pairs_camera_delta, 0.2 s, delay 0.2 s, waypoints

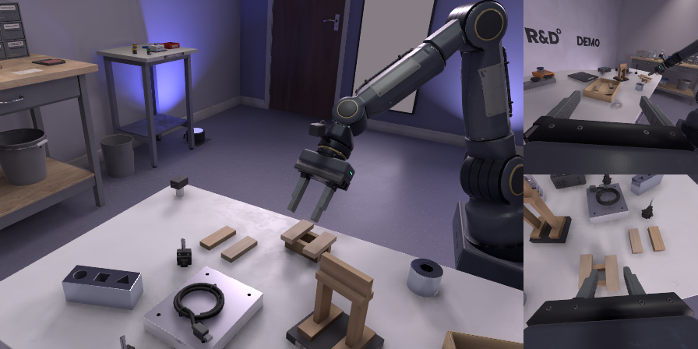R 87 74 818, -45 88 -15, -77 -29 57, 46. L 767 129 496, -100 7 -6, -9 -43 90, 110. Base. Camera 493, 3 -90 -43

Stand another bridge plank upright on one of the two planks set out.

R: position x=-1 y=+0 z=-1 rotation rx=+0.0 ry=+0.0 rz=+0.1 | L: position x=+0 y=+0 z=+0 | base forward=+0 left=+1 turn_left=+0.0
